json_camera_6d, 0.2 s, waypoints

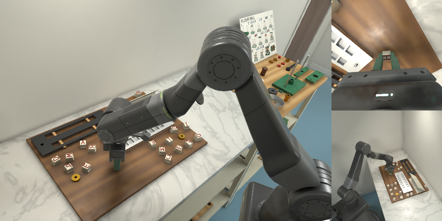R -167 181 903, -14 77 63, 10 64 -76, 21. Base. Camera 1588, 14 -76 -63
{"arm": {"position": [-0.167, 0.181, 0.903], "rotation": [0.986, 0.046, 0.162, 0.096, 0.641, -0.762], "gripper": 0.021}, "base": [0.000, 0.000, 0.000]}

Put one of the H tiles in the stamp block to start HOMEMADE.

{"arm": {"position": [-0.156, 0.130, 0.911], "rotation": [0.928, -0.123, 0.352, 0.347, 0.632, -0.693], "gripper": 0.000}, "base": [0.000, -0.001, 0.000]}
